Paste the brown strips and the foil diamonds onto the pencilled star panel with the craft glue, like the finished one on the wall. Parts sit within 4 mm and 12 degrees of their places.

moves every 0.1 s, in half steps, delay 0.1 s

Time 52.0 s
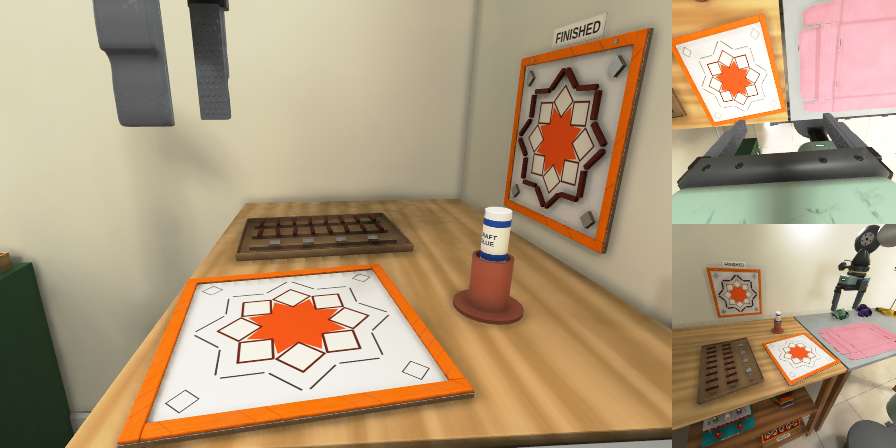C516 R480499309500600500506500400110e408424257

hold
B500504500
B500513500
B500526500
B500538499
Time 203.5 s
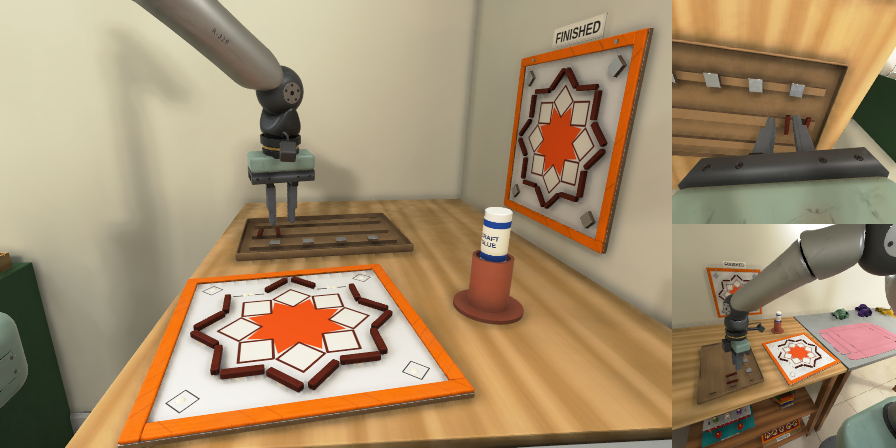C516 R474549425495599514405500468024e422448359

R489510522502514501500
R496510513502508501500
R498506506
hold
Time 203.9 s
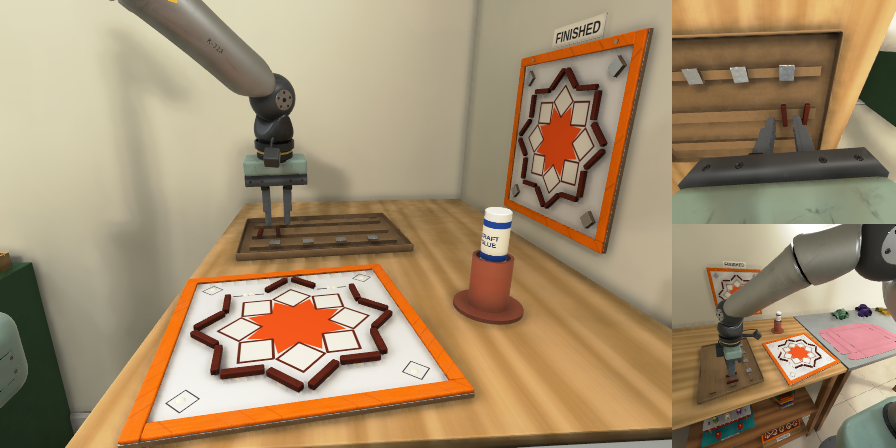C516 R472551430497599515402500481024e421449362

hold
hold
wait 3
R500514500499500497500
R498524499
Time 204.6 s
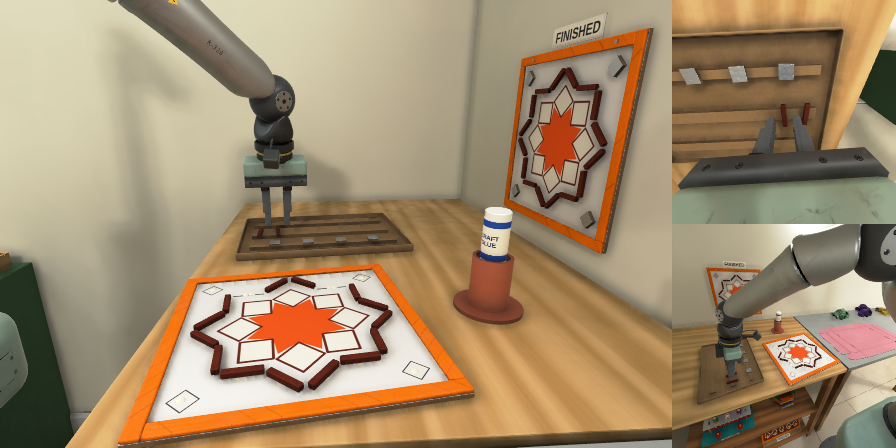C516 R472551430497599515402500481024e421449362

R497520501
hold
R500502500
R500500500500500500482
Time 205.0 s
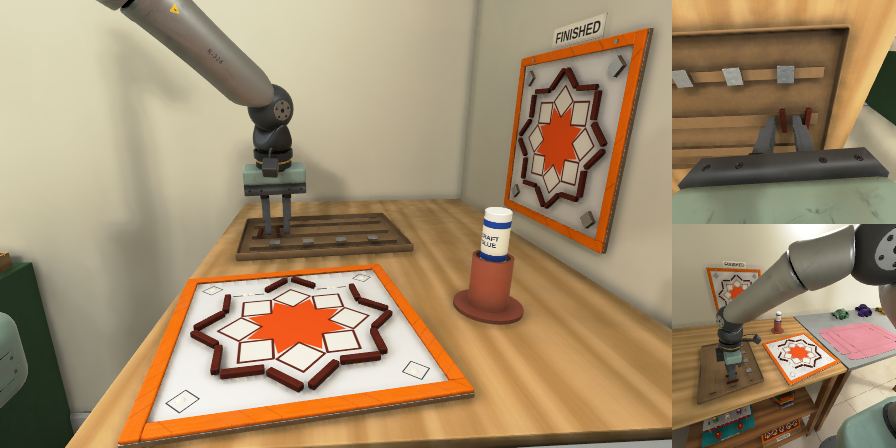C516 R471555430498599515402501481024e421451363

hold
hold
hold
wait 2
R500490500
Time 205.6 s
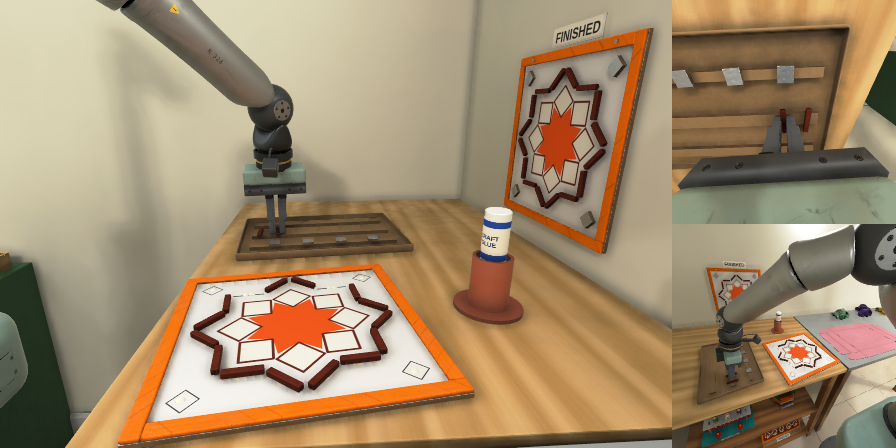C516 R471555430498599515402501481007e421451363

R501478496500498500500
R510472482502490501500
R517476467502480501500
R520484458499472502500
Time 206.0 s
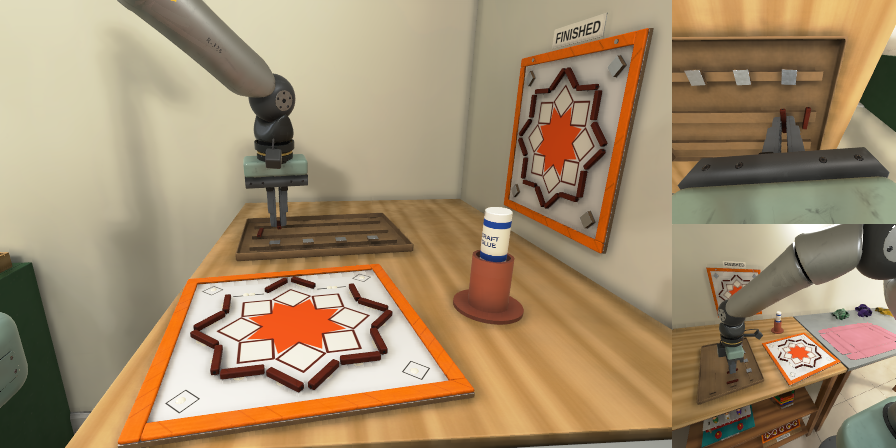C516 R473550427497599516403501476007e421449361

R519488454499466502500
R523492453500464500500
R521492454500464500500
R520496458500464500500
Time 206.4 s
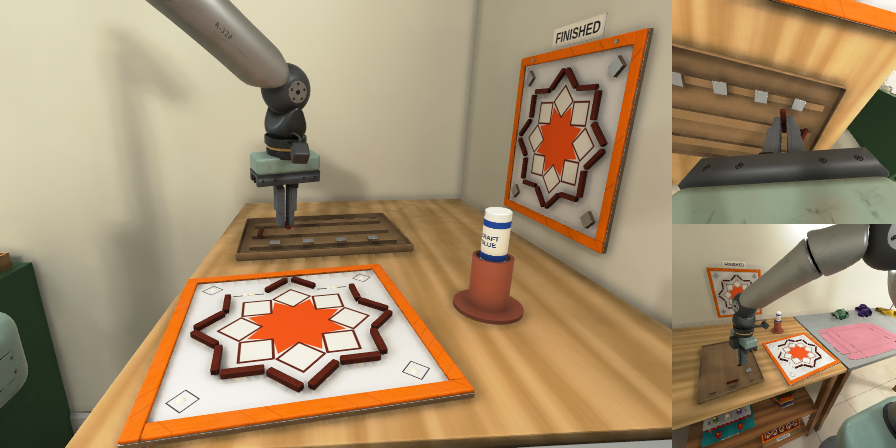C516 R477548417493599514412500452007e425446354

R520498458500466500500
R520498456498466499500
R520496458498464499500
R520498458500464500500
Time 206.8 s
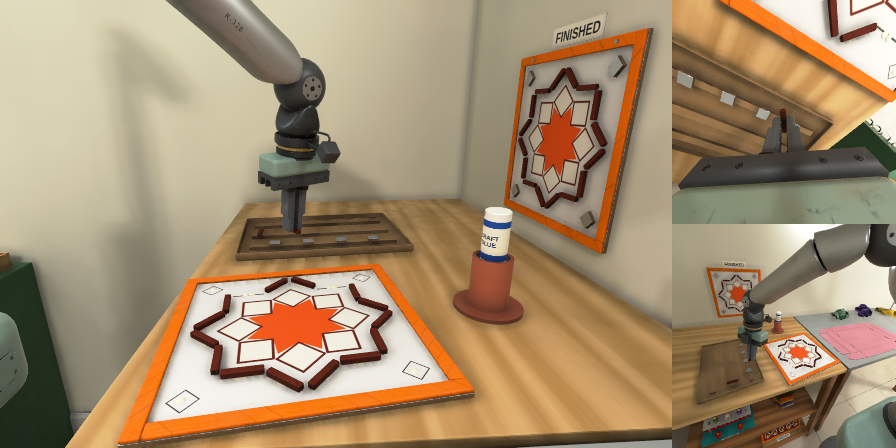C516 R482547408489599511429500430007e429444349

R520500458500464500500
R520500458500466500500
R520500458500466500500
R520502456499464502500
